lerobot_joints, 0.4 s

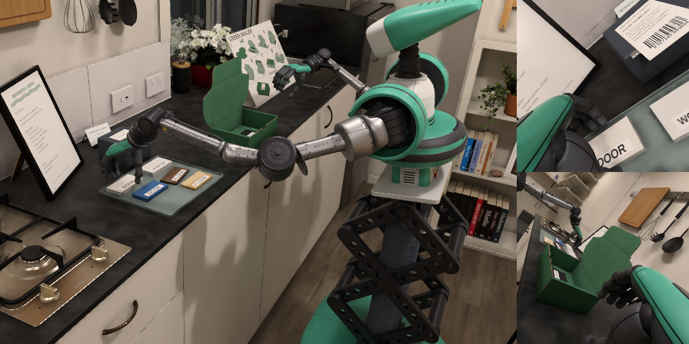R joints 30 46 2 97 110 -76 -54, 516 -246 1014, 23 54 -81, 32 74 59, 51, tips 15 14 124, 21 80 126, 4 80 125, -12 81 121, -27 83 109. L joints 72 42 -31 48 53 -68 -10, 683 475 936, 0 1 -100, -100 -1 0, 57, tips 15 -11 125, 21 -83 125, 4 -83 125, -13 -84 122, -28 -86 109. Torso joints 230. Base. Camera -172 1481 1631, 37 -81 -46, -90 -44 6
{"right_j1.pos": 30.3, "right_j2.pos": 46.2, "right_j3.pos": 2.3, "right_j4.pos": 96.8, "right_j5.pos": 109.6, "right_j6.pos": -76.2, "right_j7.pos": -53.6, "right_grip.pos": 53, "right_thumb_x.pos": 14.6, "right_thumb_y.pos": 13.8, "right_thumb_z.pos": 124.1, "right_index_x.pos": 21.4, "right_index_y.pos": 80.1, "right_index_z.pos": 125.5, "right_middle_x.pos": 3.7, "right_middle_y.pos": 80.2, "right_middle_z.pos": 124.9, "right_ring_x.pos": -12.2, "right_ring_y.pos": 80.6, "right_ring_z.pos": 121.3, "right_little_x.pos": -27.0, "right_little_y.pos": 83.2, "right_little_z.pos": 109.2, "left_j1.pos": 72.1, "left_j2.pos": 42.5, "left_j3.pos": -30.7, "left_j4.pos": 47.8, "left_j5.pos": 53.2, "left_j6.pos": -67.6, "left_j7.pos": -10.3, "left_grip.pos": 60, "left_thumb_x.pos": 15.0, "left_thumb_y.pos": -10.7, "left_thumb_z.pos": 124.5, "left_index_x.pos": 20.9, "left_index_y.pos": -82.8, "left_index_z.pos": 125.4, "left_middle_x.pos": 4.0, "left_middle_y.pos": -83.2, "left_middle_z.pos": 125.2, "left_ring_x.pos": -12.8, "left_ring_y.pos": -84.2, "left_ring_z.pos": 121.8, "left_little_x.pos": -27.7, "left_little_y.pos": -85.7, "left_little_z.pos": 109.2, "t1.pos": 229.8, "forward.pos": 0.0, "left.pos": 0.0, "turn_left.pos": 0.0}

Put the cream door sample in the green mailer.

{"right_j1.pos": 30.3, "right_j2.pos": 46.2, "right_j3.pos": 2.3, "right_j4.pos": 96.8, "right_j5.pos": 109.6, "right_j6.pos": -76.2, "right_j7.pos": -53.6, "right_grip.pos": 54, "right_thumb_x.pos": 14.7, "right_thumb_y.pos": 14.2, "right_thumb_z.pos": 124.5, "right_index_x.pos": 21.4, "right_index_y.pos": 80.2, "right_index_z.pos": 125.5, "right_middle_x.pos": 3.7, "right_middle_y.pos": 80.3, "right_middle_z.pos": 124.9, "right_ring_x.pos": -12.2, "right_ring_y.pos": 80.4, "right_ring_z.pos": 121.3, "right_little_x.pos": -27.0, "right_little_y.pos": 83.6, "right_little_z.pos": 109.3, "left_j1.pos": 71.5, "left_j2.pos": 42.3, "left_j3.pos": -30.7, "left_j4.pos": 47.4, "left_j5.pos": 53.2, "left_j6.pos": -66.8, "left_j7.pos": -10.5, "left_grip.pos": 60, "left_thumb_x.pos": 14.8, "left_thumb_y.pos": -10.7, "left_thumb_z.pos": 124.5, "left_index_x.pos": 21.2, "left_index_y.pos": -82.9, "left_index_z.pos": 125.4, "left_middle_x.pos": 4.0, "left_middle_y.pos": -82.8, "left_middle_z.pos": 125.2, "left_ring_x.pos": -12.9, "left_ring_y.pos": -84.0, "left_ring_z.pos": 121.7, "left_little_x.pos": -27.9, "left_little_y.pos": -85.6, "left_little_z.pos": 109.0, "t1.pos": 229.8, "forward.pos": 0.0, "left.pos": 0.0, "turn_left.pos": 0.0}
